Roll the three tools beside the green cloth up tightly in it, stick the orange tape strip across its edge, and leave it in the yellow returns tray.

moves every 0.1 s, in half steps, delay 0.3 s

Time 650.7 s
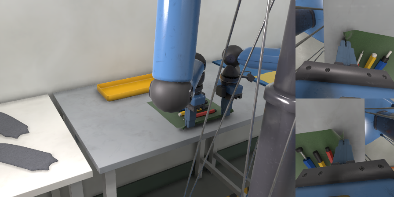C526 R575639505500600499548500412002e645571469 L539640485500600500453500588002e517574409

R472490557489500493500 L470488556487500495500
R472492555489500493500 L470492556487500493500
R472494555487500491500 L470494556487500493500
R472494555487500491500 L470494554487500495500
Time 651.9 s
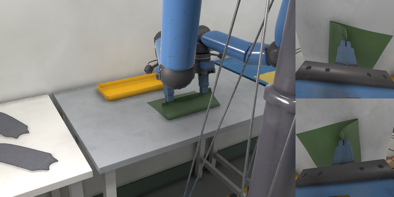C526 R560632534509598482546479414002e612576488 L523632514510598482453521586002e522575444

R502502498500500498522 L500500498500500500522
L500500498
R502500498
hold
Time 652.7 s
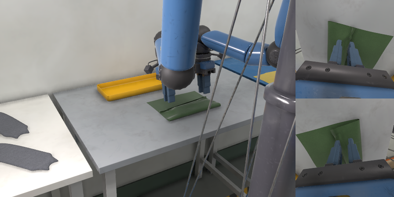C526 R560632533510598482546479414024e612576488 L523632513510598482453521586024e522575444

R485510528517500508500 L487510528515500508500
R476514543523500512500 L480512542521500512500
R470518556523500512500 L472516557523502512500
R463520568515500508500 L463520570517502508500
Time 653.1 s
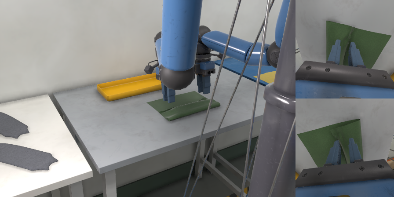C526 R560633534508598484546482413024e612576488 L522633515509598485453518586024e522575444

R462524575 L462524573
R465526568502500502500 L465526566502498502500
R475530549 L475530549
R488530523 L488530523
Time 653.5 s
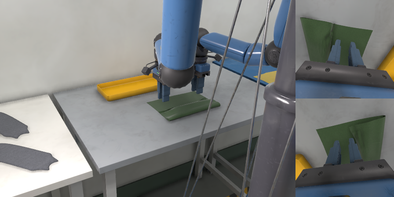C526 R553637546501600499547499412024e609576491 L516636526501600499453501588024e522575448

R498524504 L498524502
R502512496 L502512496
hold
hold
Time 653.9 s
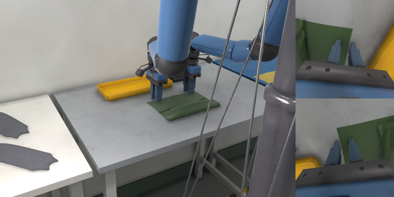C526 R547643557500600499547499412024e602574500 L511643538500600499452501588024e520572459

hold
R500506500500500500476 L500506500500500500476
hold
hold
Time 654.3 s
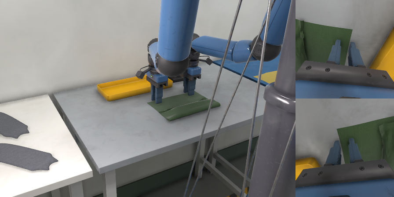C526 R547644557500600500547500412024e602574500 L511644537500600500452500588024e520572459

R500504500 L500504500
hold
hold
hold
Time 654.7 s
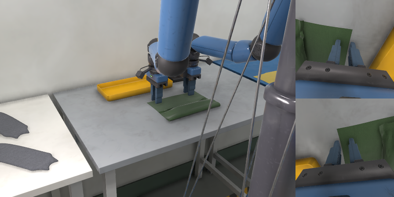C526 R547644557500600500547500412024e601574500 L511644537500600500452500588024e520572459

L500506498
hold
hold
hold
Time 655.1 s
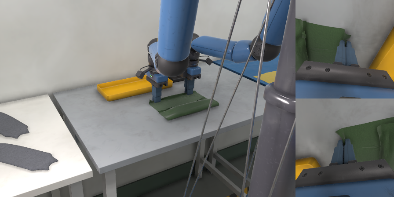C526 R547644557500600500547500412003e602574500 L511644537500600500452500588005e520572459

hold
R507476489 L505478489
R513450474 L511452475
R525436453 L523436453
R537436430 L537436430
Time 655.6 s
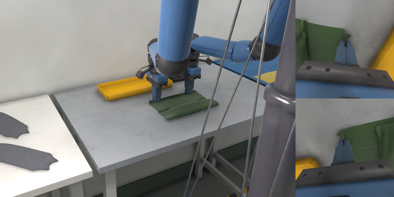C526 R548642556500600500547500412002e603574498 L511642536500600500452500588005e520572457

R543450415504500502500 L545450415504500502500
R547466410508500503500 L546466408509500505500
R548482408513500507500 L548482408511500507500
R548494408515500508500 L549494410515500508500
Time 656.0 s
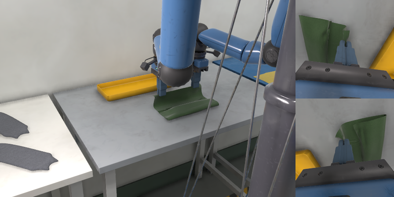C526 R553630545499600501547501412002e610576491 L517631526500600502452498588005e522575447

R547510412521500512500 L547510412521500512500
R543524419526500513500 L541524417525500511500
R533530438517498510500 L531530436517502508500
R522530459507498505500 L520532460506502503500
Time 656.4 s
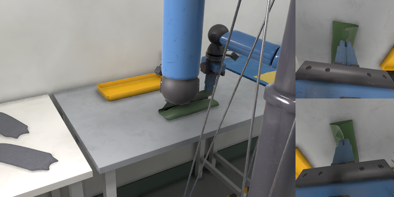C526 R565628523493599515546517413002e637573471 L529628503491599515453483587002e520575416

R510522483 L508522483502500500500
hold
hold
hold
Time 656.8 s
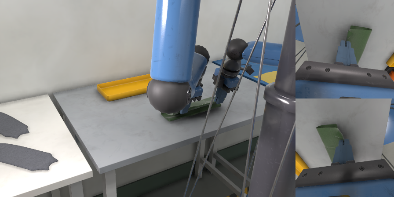C526 R571634513488597523546526415002e651568469 L534634493487597523455474585002e514573406

hold
R502500498500500500540 L502500498500500500540
R500500500500500500540 L500500500500500500540
R500500502500500500540 L500500500500500500540
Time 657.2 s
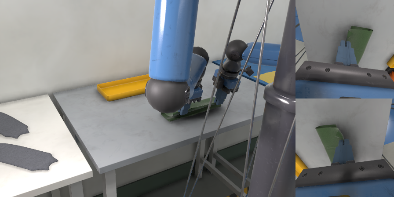C526 R571634513488597523546526415002e651568469 L534634494488597523454474585002e514572405

R500500502500500500540 L500500500500500500540
R500500500500500500532 L500500500500500500540
L500500500500500500533
hold
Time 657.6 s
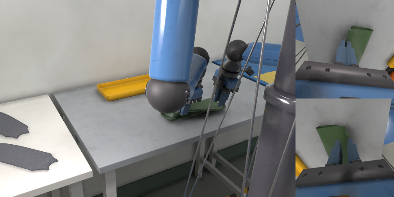C526 R571634513488597522546526415026e651568469 L534634493488597523454474585010e514572405

hold
R500498498498500498500 L502498500496500498500
R502496498489500495500 L504496498489500495500
R503496506483500490500 L498496500483498492500
